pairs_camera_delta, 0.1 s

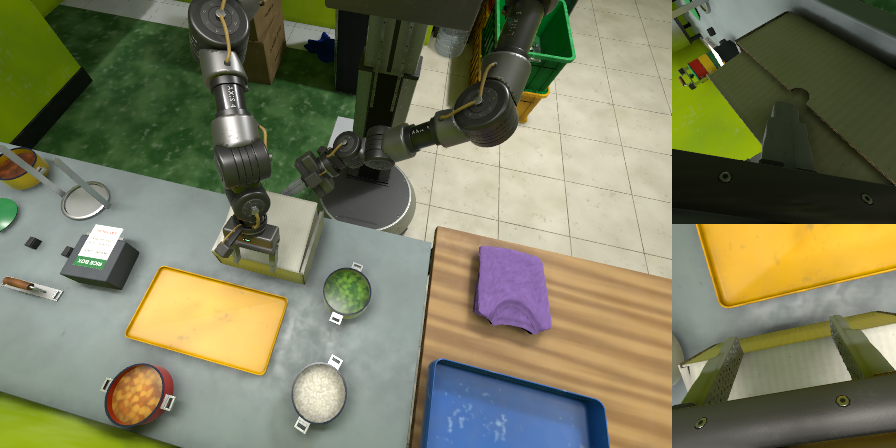R -193 91 776, -11 69 71, -97 -23 8, 80. L -133 -80 864, -82 50 28, 57 72 39, 0. Base. Camera 850, 3 -46 -89

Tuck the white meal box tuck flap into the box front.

R: position x=+11 y=-46 z=+1 rotation rx=+1.6 ry=+0.5 rz=-0.2 | L: position x=+0 y=+0 z=+0 rotation rx=+0.0 ry=+0.0 rz=-0.1 grip=+1 | base forward=+0 left=+0 turn_left=+0.0
